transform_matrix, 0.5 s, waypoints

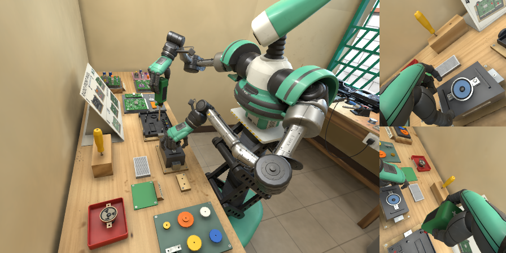R 449 -163 285, 0 0 -100, 82 57 0, 36, tips 16 19 124, 23 70 125, 8 70 124, -10 43 56, -22 42 51. L 426 21 98, 1 -2 -100, -100 1 -1, 46, tips 14 -4 120, 15 -87 121, 6 -43 74, -10 -40 66, -22 -39 60. Base. Camera 634 612 630, -34 -76 -55, -93 34 12
right matrix: -0.569 0.823 -0.003 0.449 0.823 0.569 -0.002 -0.163 0.000 -0.003 -1.000 0.285; gripper: 0.036; thumb: 0.016 0.019 0.124; index: 0.023 0.070 0.125; middle: 0.008 0.070 0.124; ring: -0.010 0.043 0.056; little: -0.022 0.042 0.051
left matrix: -0.010 -1.000 0.013 0.426 -1.000 0.010 -0.019 0.021 0.019 -0.013 -1.000 0.098; gripper: 0.046; thumb: 0.014 -0.004 0.120; index: 0.015 -0.087 0.121; middle: 0.006 -0.043 0.074; ring: -0.010 -0.040 0.066; little: -0.022 -0.039 0.060
base: 0.000 0.000 0.000

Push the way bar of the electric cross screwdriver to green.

right matrix: -0.569 0.822 -0.002 0.453 0.822 0.569 -0.002 -0.148 0.000 -0.003 -1.000 0.283; gripper: 0.021; thumb: 0.019 0.056 0.111; index: 0.022 0.051 0.119; middle: 0.006 0.054 0.118; ring: -0.011 0.042 0.056
left matrix: 0.029 -0.999 0.015 0.470 -0.946 -0.033 -0.322 0.026 0.323 -0.004 -0.947 0.147; gripper: 0.044; thumb: 0.015 -0.006 0.120; little: -0.021 -0.039 0.060
